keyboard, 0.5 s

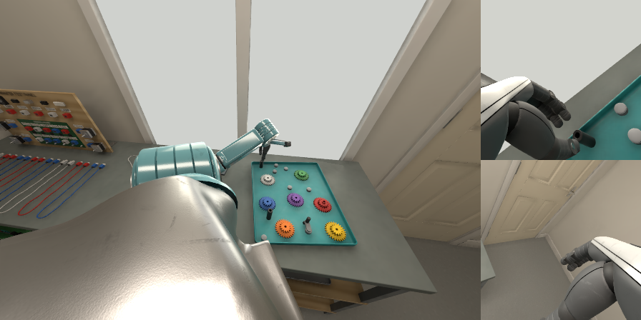R 408 71 -62, 0 100 0, 95 0 32, 96, tips 15 -12 123, 21 106 124, 4 106 125. L 107 492 586, -1 100 0, -3 0 -100, 28, tips 15 -26 125, 24 -68 125, 6 -68 125. Base. Head 71 42. Camera 577, 0 66 75, 100 0 0

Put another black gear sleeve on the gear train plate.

L> a1 f8
